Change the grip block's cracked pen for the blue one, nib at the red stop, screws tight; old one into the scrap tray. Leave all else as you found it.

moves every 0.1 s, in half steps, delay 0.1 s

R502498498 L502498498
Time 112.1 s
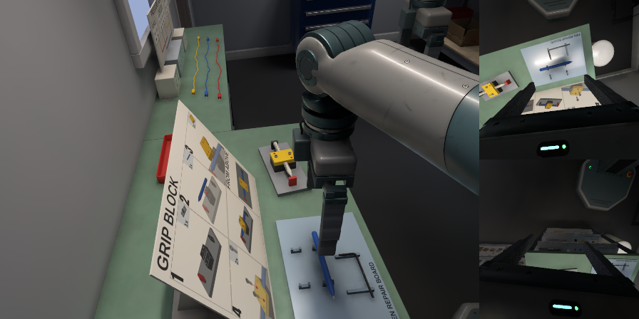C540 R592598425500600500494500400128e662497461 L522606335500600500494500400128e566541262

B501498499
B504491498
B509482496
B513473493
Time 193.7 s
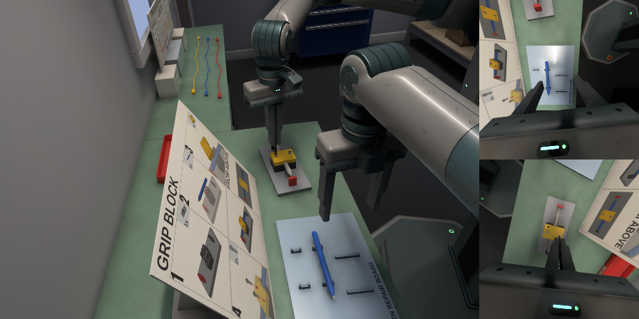C540 R511628416500600500405500470003e556550488 L538618346500600500598500519082e570560268

R502500500500474500500
R500498500500444500500
R498498498500406500500e495520495
R496498497500380500500
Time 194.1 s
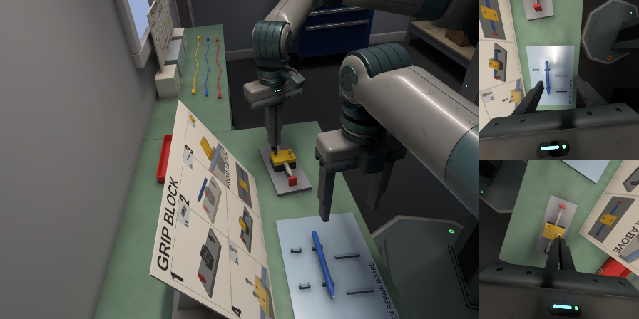C540 R510628416500600500409500457003e556551488 L538618346500600500598500519082e570560268

R497498495500366500500
R499498494500360500500e493524491
R501498494500358500500
R501498492500358500500
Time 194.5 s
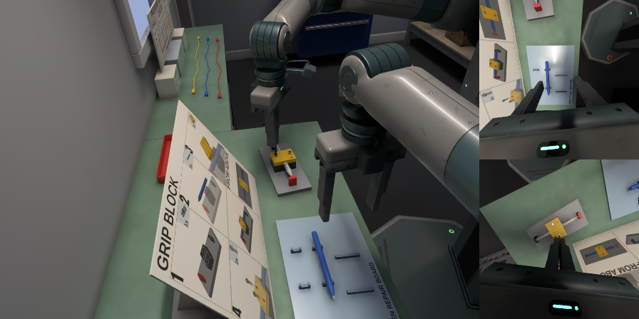C540 R509628415500600500464500407003e555555487 L538618346500600500598500519082e570560268

R503498492500360500500e496518489
R505498493500360500500e496516489
R507498495500358500500e497514493
R509498495500358500500
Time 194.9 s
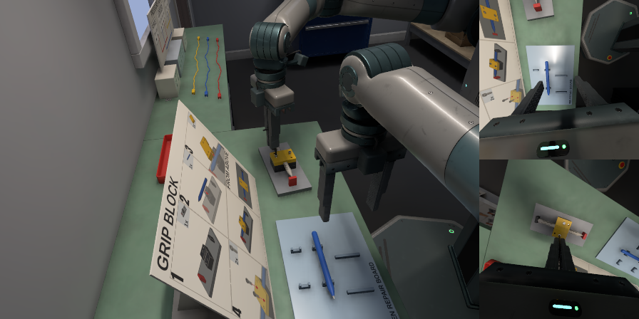C540 R510627413500600500547500412003e555558486 L538618346500600500598500519082e570560268

R511498498500358500500
R512498500500358500500e498514500
R512498502500358500500e498512500
R512498502500360500500e498512500
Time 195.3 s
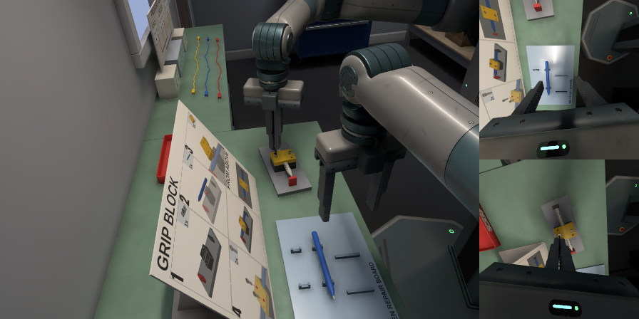C540 R511627412500600500598500478003e554561486 L538618346500600500598500519082e570560268

R512498504500360500500e498516502
R511498506500360500500e498514502
R509498508500358500500e499512504
R509498510500358500500e498512502
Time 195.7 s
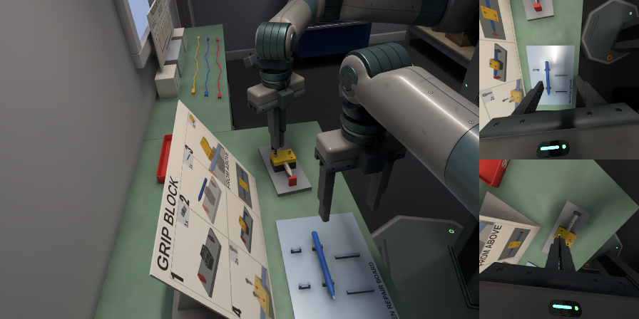C540 R512627413500600500581500559003e554562487 L538618346500600500598500519082e570560268

R507498509500358500500e499512504
R505498509500360500500e499512504
R502498511500360500500e499514504
R500498510500364500500e501512506
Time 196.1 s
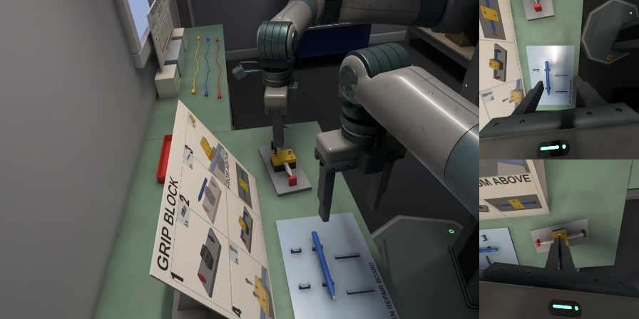C540 R513627414500600500508500600003e554564489 L538618346500600500598500519082e570560268

R501498508500382500500e500510502
R499498506500404500500e500508500
R499498504500440500500
R501498504500470500500
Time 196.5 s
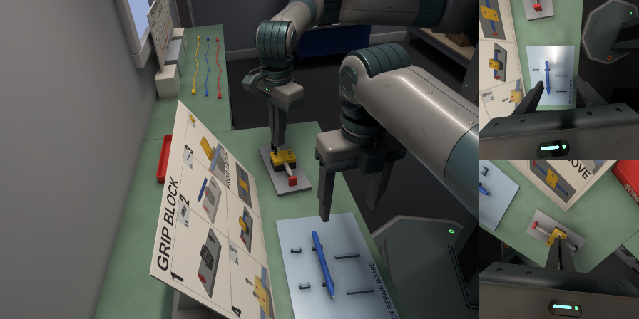C540 R513627415500600500439500579003e554565490 L538618346500600500598500519082e570560268

R502498502
hold
hold
hold
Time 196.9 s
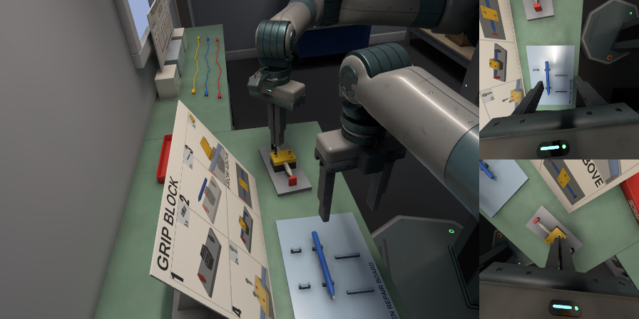C540 R512627416500600500429500570003e554566490 L538618346500600500598500519082e570560268

hold
R504494501
R504492501
R502486500
R502480502 L501498506
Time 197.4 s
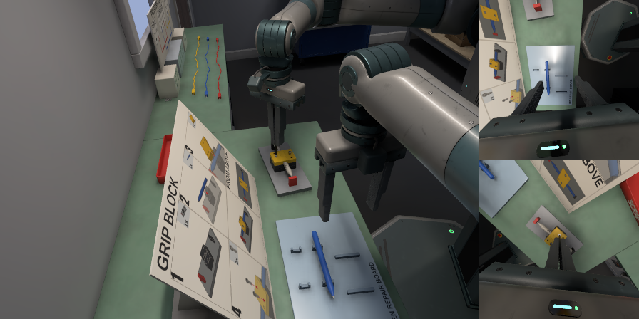C540 R513627415500600500429500570003e554565490 L538618346500600500598500519082e570560268

R505464507500502500500 L493502531
R509448518500506500500 L484506562
R523448546500516500500 L474510595
R538460577498526500500e521478579 L469514614
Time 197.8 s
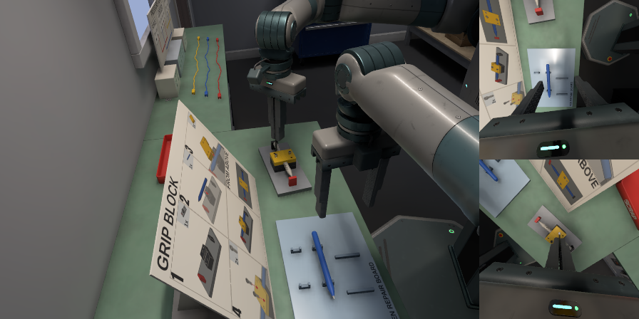C540 R513622416500600500430500571003e555563490 L536618350500600500598500519082e566559272

R550478602498534500500e529486602 L465514626e406476602
R556488613500538498500e538492614 L464516628e413476609
R560492615500540498500e544498613 L462514628e419482610
R562494616500540498500e550498612 L463516626
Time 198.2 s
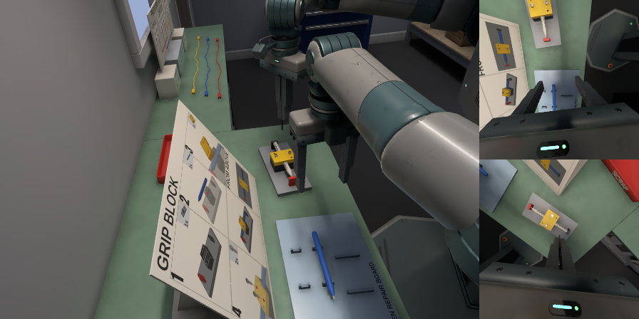C540 R520617432499600499444500583003e559559507 L530621371500600500598500519082e550555289

R561494618500542498500 L463516626
R561494618500542498500 L465516626
R559496617500542498500 L464514628
R558496615500540498500 L465514626
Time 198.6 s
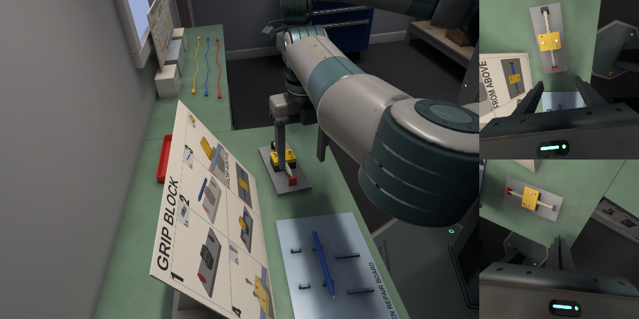C540 R530616452499600499466500594003e569559527 L523624393501600500598500519082e537553309

R552496602500534498500 L467512610
R543496580500528498500e556498564 L475510587
R527496547502518498500e534498538 L485506552
R513496520e514496514
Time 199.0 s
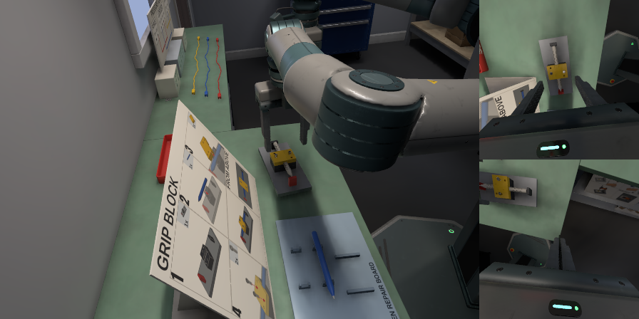C540 R538616470500600499487501599003e581560543 L517627413501600499598500519082e530555329

hold
hold
hold
hold
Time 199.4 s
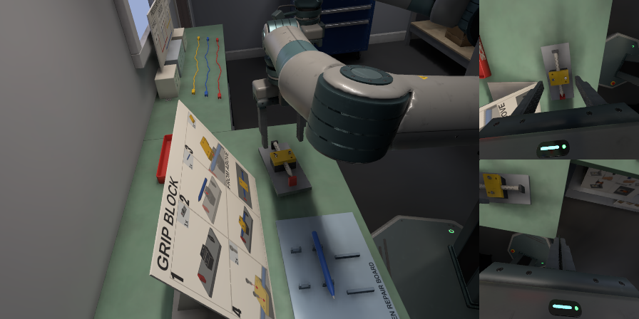C540 R540615473500600500491500600003e583559545 L516628416500600500598500519082e529555332

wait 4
R502498498
R503498496 L500498498
L501498496
hold
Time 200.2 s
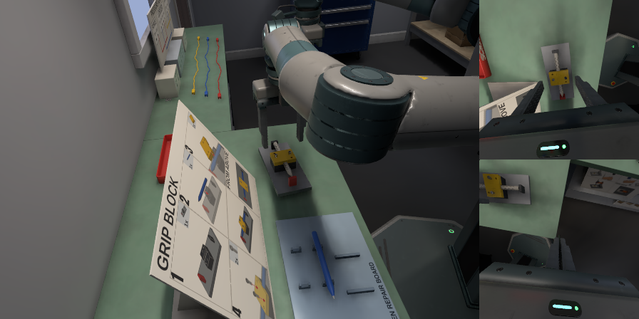C540 R540615473500600500491500600003e583559545 L516627416500600500598500519082e529555331

hold
hold
hold
L502518498
L504538499
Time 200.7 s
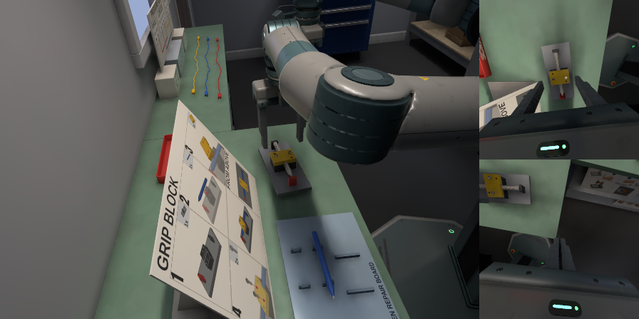C540 R540615473500600500491500600003e583559545 L516627415500600500598500519082e529555331

L504556499e493530505
L504554499e495524507
L502544498e495524503
L502532498e497518506
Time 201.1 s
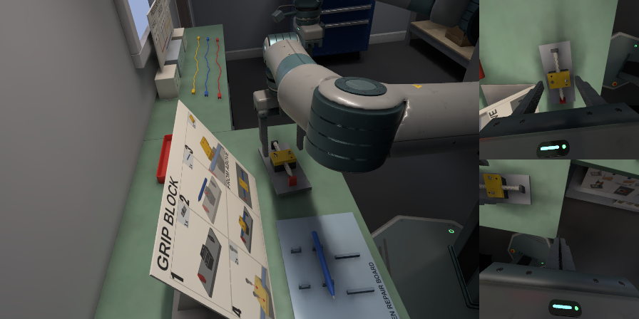C540 R540615473500600500491500600003e583559545 L516635415500600500598500519082e528559331

L502516500e497514504
hold
L502500500
hold
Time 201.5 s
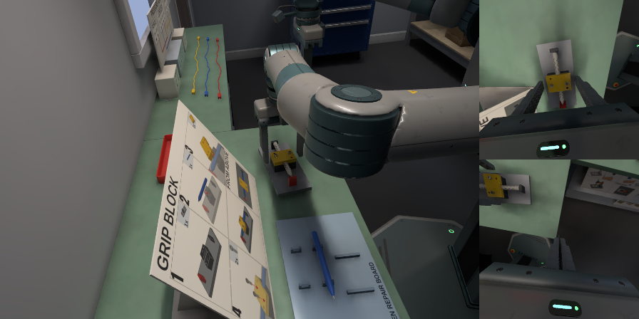C540 R540615473500600500491500600003e583559545 L516640415500600500598500519082e528561331

L502500498500500500460
L502498498500500500460
L502498498500500500460
L502498498500500500490
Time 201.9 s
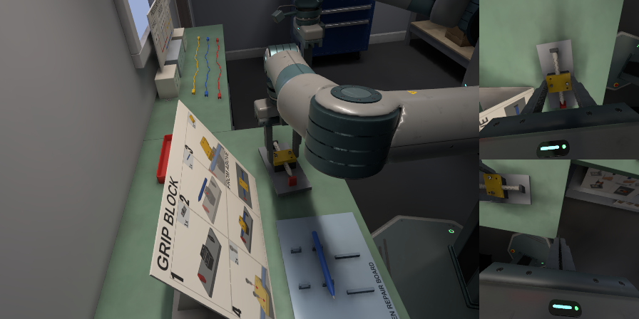C540 R540615473500600500491500600003e583559545 L516640415500600500598500519059e528561331

L502498500500500500490
L502498500500500500490
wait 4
L502496498
L502492498
L500490498
L500486500
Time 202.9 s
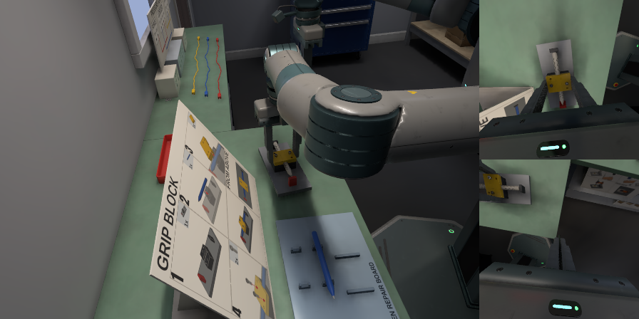C540 R540615473500600500491500600003e583559545 L516640415500600500598500519059e528561331

L502486500
L502484500
L502488498
hold
